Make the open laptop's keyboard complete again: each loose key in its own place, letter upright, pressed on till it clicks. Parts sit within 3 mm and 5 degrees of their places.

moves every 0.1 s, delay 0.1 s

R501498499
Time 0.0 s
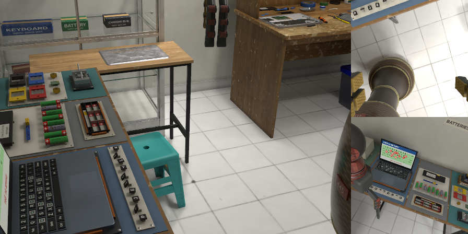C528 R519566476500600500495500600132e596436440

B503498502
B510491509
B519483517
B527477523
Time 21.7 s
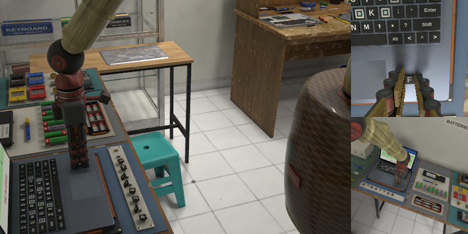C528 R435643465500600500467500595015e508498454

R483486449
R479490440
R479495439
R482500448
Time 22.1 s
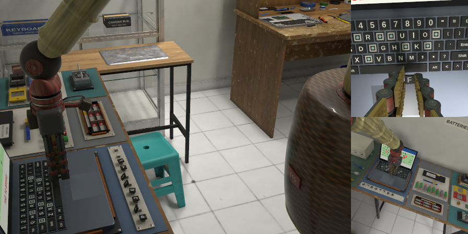C528 R427640441500600501468499595015e506500440

R486503460
R492505476499500501500
R496505490
hold
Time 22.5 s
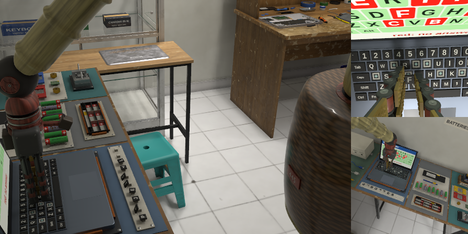C528 R422642429500600501468499595015e504505433

R501499501
hold
hold
hold
hold
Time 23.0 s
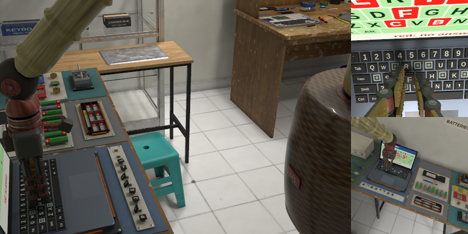C528 R422642429500600500467500595015e504506433

hold
R501498501
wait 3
R502500500
R502502500
R502503500
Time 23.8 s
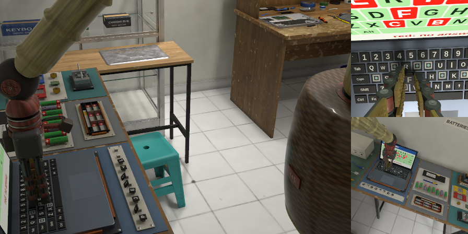C528 R422643429500600500468500595015e504506433

R501502500
hold
R501499500500500500510
hold
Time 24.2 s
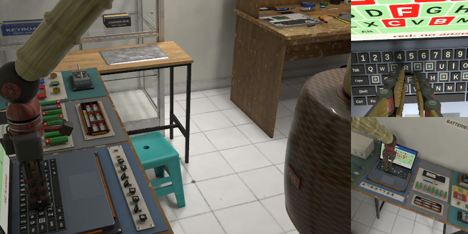C528 R422644429500600500468500595015e503507433

hold
hold
hold
R502499500500500500492
